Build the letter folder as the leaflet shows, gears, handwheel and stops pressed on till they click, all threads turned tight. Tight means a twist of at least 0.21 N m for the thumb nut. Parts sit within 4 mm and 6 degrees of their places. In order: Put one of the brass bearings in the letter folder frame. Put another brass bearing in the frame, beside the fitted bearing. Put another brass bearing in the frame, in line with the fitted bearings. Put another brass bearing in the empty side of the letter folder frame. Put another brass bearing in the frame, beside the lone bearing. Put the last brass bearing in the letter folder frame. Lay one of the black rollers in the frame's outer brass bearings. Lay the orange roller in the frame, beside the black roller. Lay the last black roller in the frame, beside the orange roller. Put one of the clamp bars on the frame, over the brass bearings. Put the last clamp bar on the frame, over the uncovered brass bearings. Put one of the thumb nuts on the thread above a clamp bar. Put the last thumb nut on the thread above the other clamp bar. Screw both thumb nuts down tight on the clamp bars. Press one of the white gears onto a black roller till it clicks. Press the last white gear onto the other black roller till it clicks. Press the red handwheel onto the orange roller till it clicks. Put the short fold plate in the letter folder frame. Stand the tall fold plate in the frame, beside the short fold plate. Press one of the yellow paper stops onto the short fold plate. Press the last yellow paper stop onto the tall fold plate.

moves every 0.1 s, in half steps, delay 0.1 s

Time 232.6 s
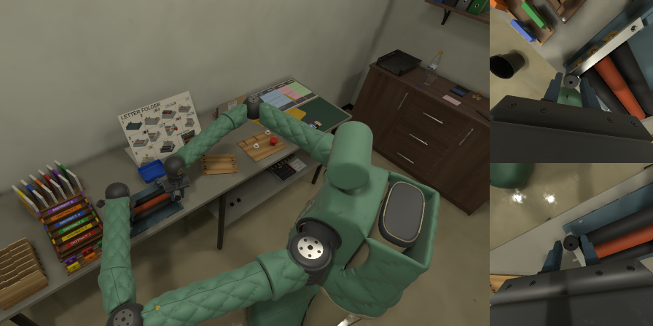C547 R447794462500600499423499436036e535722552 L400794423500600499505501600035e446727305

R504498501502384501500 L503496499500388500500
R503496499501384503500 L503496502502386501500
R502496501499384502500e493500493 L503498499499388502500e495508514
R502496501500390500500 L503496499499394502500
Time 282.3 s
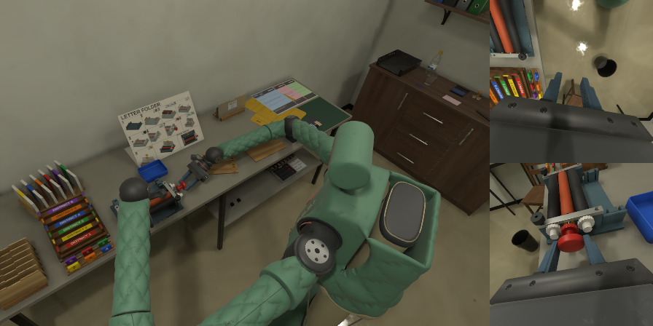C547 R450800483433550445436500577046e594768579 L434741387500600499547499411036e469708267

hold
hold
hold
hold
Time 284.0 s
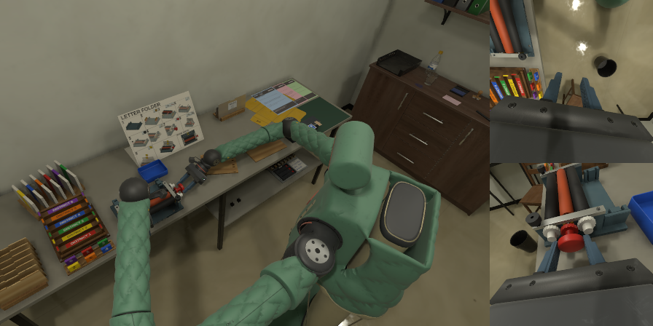C547 R447801481433551445437500577046e591770577 L434741387501600499547499412036e469708267

hold
R498496496
R491496492
R485498487
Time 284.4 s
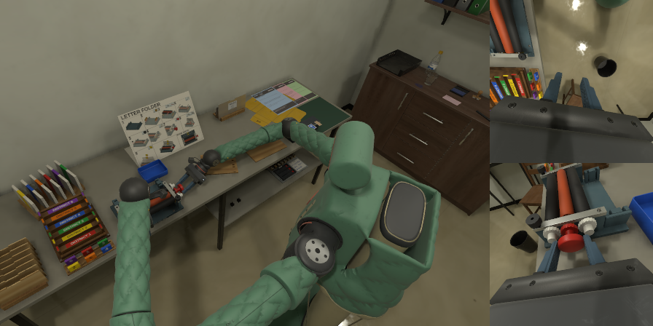C547 R446801480433551445437500577046e590770577 L434741387500600499547499412036e469708267

R483498486
R481498482e467502487
R480498479
R480498479
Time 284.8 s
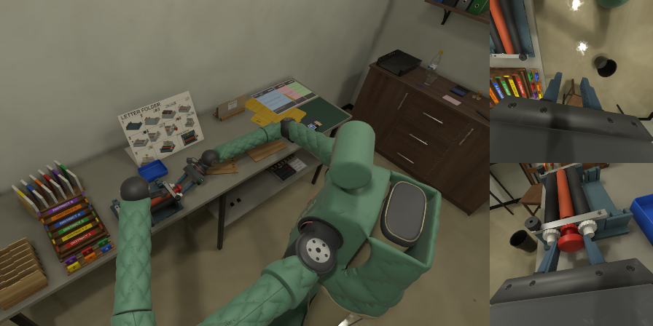C547 R445801480434552446436500577046e588769576 L435741387500600499546499411036e468708268

R482498480
hold
hold
R485498483
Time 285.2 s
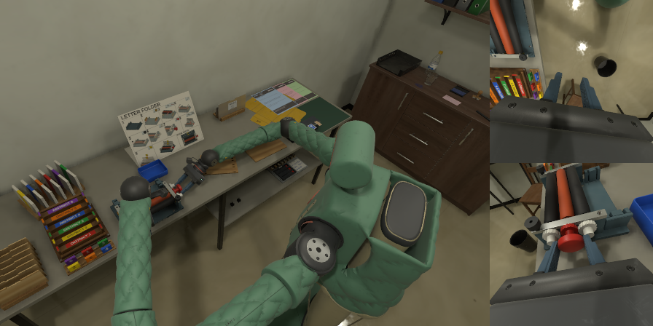C547 R445801480434552446436500577046e588769576 L435741387500600499547499411036e468708268

R489498485
R497498491
R503498495
R507498500
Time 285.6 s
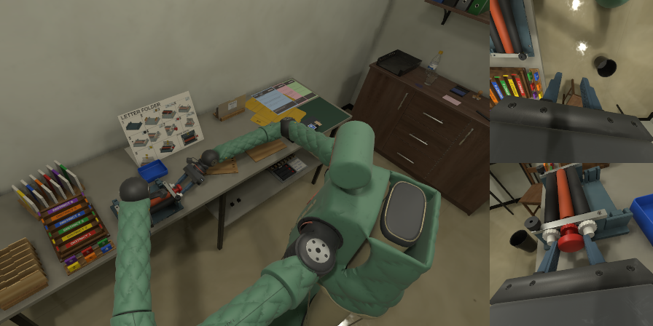C547 R445801480434551446437500577046e589769577 L434742386501600499547499412036e469708267

R509498501
R508498503
R508498503
hold
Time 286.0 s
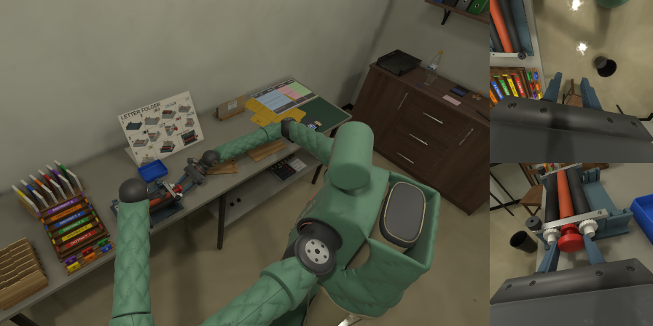C547 R446801480433550445437500577046e590770577 L434741386500600499547499412036e469708267

hold
hold
R504498501500500500512
hold
hold
